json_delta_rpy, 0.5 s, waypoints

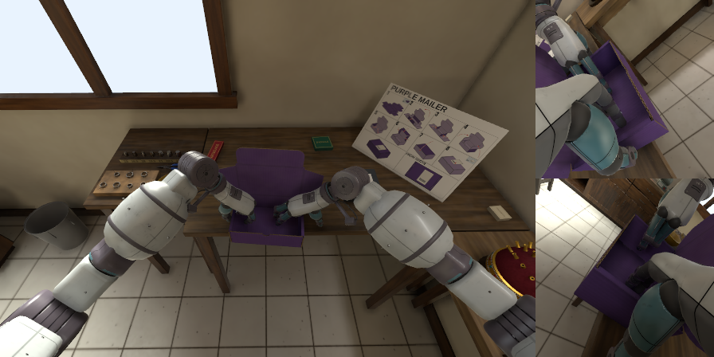R 555 -109 20, 11 0 -99, 7 100 1, 119, tips 22 -14 152, 30 130 153, 6 131 154. L 547 101 49, 10 15 -98, 5 99 16, 19, tips 22 -32 152, 22 -89 154, 8 -54 89. Base. Head 0 49. Camera 129 0 728, 66 0 -75, 0 -100 0

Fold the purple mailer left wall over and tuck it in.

{"right": {"position": {"x": 0.3, "y": -2.8, "z": -7.0}, "rotation": {"roll": -2.1, "pitch": 0.6, "yaw": -0.3}, "grip": 0.91, "thumb": {"thumb_x": 0.0, "thumb_y": -0.2, "thumb_z": 0.6}, "index": {"index_x": -0.4, "index_y": 0.9, "index_z": -0.1}, "middle": {"middle_x": 0.0, "middle_y": -9.0, "middle_z": 2.0}}, "left": {"position": {"x": 1.6, "y": 11.0, "z": -2.4}, "rotation": {"roll": -12.8, "pitch": 0.9, "yaw": -1.1}, "grip": 0.12, "thumb": {"thumb_x": 0.1, "thumb_y": -2.1, "thumb_z": 0.0}, "index": {"index_x": 0.1, "index_y": 5.4, "index_z": 0.0}, "middle": {"middle_x": 0.0, "middle_y": -0.1, "middle_z": 0.6}}, "base": {"forward": -0.1, "left": 0.0, "turn_left": 0.0}}
